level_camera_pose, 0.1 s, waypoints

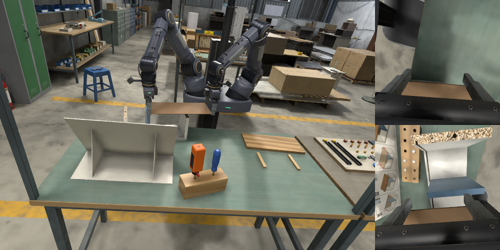R -151 497 1017, 1 100 0, -22 1 97, 104. L 179 499 1092, 0 100 1, 22 1 -97, 104. Base. Camera 682, 5 49 87, 99 -11 0
R462624504501600500478501597104 L545625523500600501522501403104 B500500500

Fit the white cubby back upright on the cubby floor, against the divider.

R464625504502600500479500598104 L543624522498600499522500403104 B499490500
